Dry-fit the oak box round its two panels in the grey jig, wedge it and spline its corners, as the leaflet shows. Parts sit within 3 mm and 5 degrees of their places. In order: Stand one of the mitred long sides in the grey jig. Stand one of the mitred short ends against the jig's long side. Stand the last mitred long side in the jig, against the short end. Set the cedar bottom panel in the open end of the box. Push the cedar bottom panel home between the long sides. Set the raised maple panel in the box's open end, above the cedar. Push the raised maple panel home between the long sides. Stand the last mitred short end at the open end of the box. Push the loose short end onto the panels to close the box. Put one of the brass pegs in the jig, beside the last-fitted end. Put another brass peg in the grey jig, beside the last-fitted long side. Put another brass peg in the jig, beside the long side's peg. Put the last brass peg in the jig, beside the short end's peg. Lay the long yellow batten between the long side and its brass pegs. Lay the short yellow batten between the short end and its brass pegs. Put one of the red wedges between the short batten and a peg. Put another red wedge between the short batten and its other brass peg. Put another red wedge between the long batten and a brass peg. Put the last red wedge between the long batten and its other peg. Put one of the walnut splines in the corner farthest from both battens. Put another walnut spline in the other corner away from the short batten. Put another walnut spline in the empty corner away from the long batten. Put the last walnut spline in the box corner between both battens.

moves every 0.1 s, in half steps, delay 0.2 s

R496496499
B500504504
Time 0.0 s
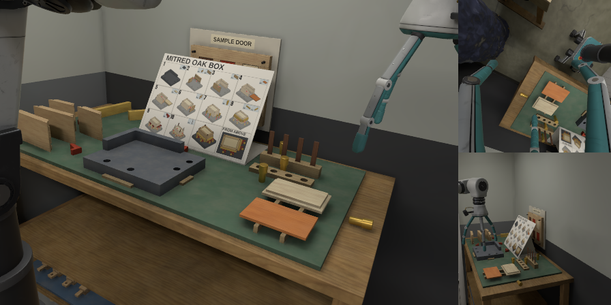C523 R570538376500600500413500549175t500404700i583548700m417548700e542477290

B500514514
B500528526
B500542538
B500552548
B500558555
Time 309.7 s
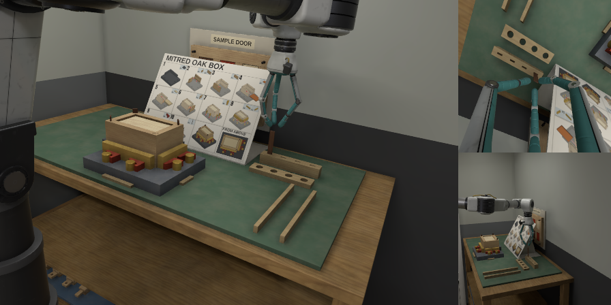C523 R542575501500600500413500549020t500483700i514508700m486508699e540493409

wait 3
R498512499
R498526499502498501500
R498538499
R498538499
R498526499
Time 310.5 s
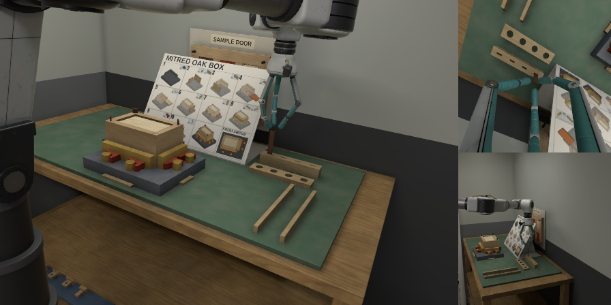C523 R542577501500600500413500549020t500483700i514508700m486508699e540494408

hold
hold
hold
hold
Ri491495500m509495500
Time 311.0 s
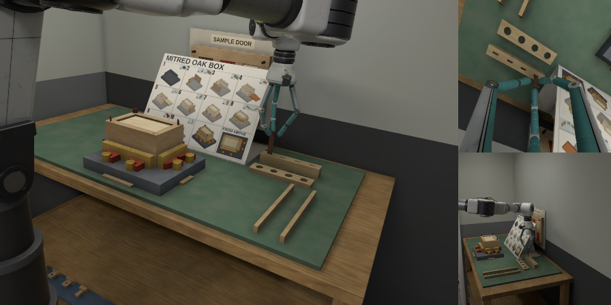C523 R542582501500600501412500548020t500483700i514508700m486508699e539497409

hold
hold
hold
Ri496498499m504498499
Ri495498499m505498499
Ri493497498m506497499
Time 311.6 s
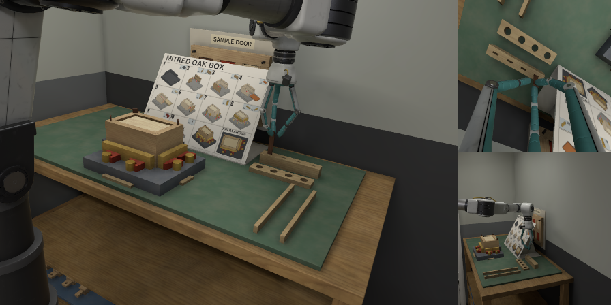C523 R542582501500600501412500548009t500483700i507504700m493504700e539497409

Ri492498497m507498498
Ri491499497m508499498
Ri491500497m509500497
hold
hold
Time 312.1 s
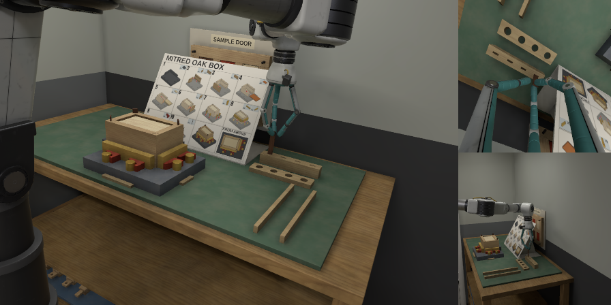C523 R542582501500600501412500548007t500483700i506502700m493502700e539497409

R496476499
R496454499
R496428499
R491416495500498500500e505462498
R463418483500490500500e511462485
R431426472500480500500e516464478
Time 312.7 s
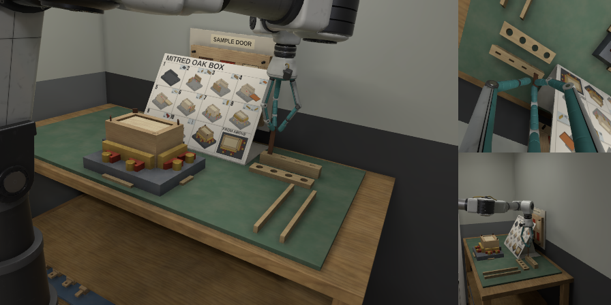C523 R542577501500600501412500548007t500483700i506503700m494503700e540495408

R400442458498472499500e518474472
R386452451498468499500e516480472
R376460447498466499500e515484475
R375462447499466502500
R373466444499466502500
